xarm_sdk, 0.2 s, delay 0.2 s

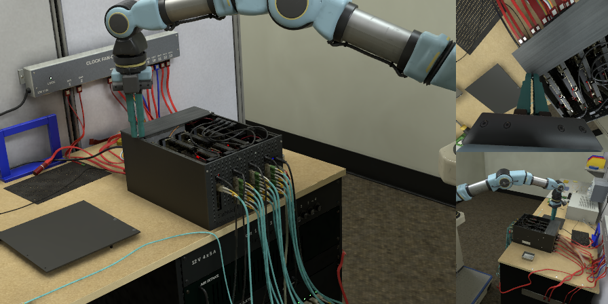R 489 -779 159, 0 0 -100, -74 67 0, 4. Camera 1373 496 720, -62 -69 -37, -73 68 -6
arm.set_servo_cartesian([488.8, -779.3, 159.3, -179.8, 0.1, -131.9])
arm.set_gripper_position(41)

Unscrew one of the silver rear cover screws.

arm.set_servo_cartesian([487.1, -779.7, 159.7, -180.0, -0.2, -83.3])
arm.set_gripper_position(0)
